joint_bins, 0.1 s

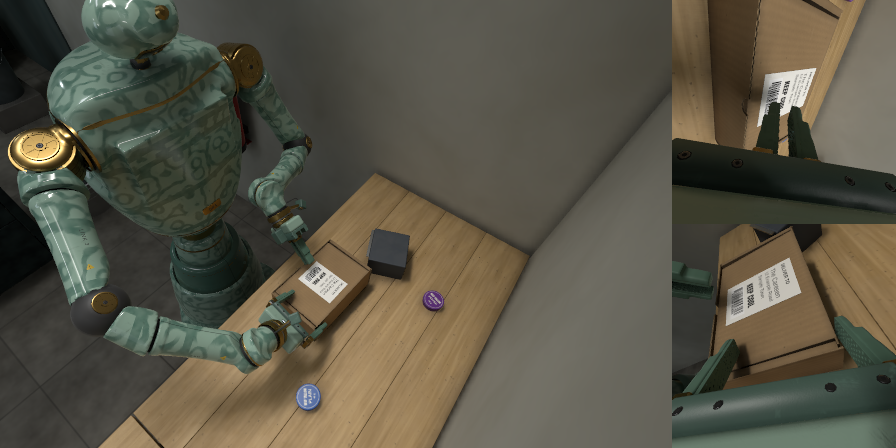R joints 74 25 -107 62 -33 49 -106, 521 -32 83, -3 85 -52, 98 -7 -17, 110. L joints 22 24 -58 122 14 -96 -1, 436 72 119, 77 -10 -63, 63 -2 78, 11. Torso joints 364. Base. Camera 809 -326 977, -36 50 -79, 78 62 4

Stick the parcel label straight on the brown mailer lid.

128 128 128 128 128 128 128 255 129 126 132 123 136 124 127 26 128 128 128 128
